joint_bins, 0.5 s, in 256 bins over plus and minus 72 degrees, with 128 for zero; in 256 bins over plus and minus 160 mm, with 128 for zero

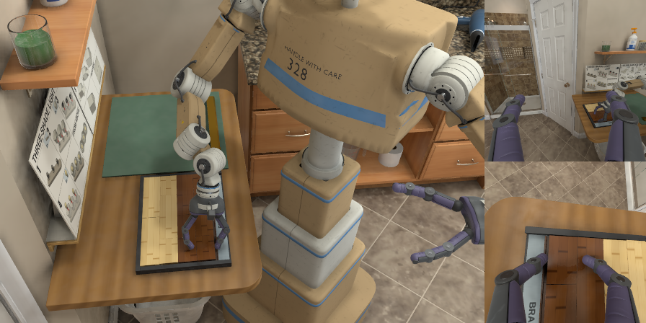R joints 37 17 -60 81 -46 -51 147, 434 -78 34, 37 24 -90, 73 -67 13, 55, tips 0 -36 146, 0 35 146. L joints -3 51 53 114 -75 32 155, 371 378 467, 65 -76 -7, -76 -65 2, 126, tips 0 75 146, 0 -74 147. Torso joints 653. Base. Camera 952 498 1119, -54 -46 -71, -66 75 1

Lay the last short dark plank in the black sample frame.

130 128 130 131 121 126 134 111 128 128 128 128 128 128 128 128 128 128 128 128 128 255 128 128 128 128 128 128 128 128 128 128
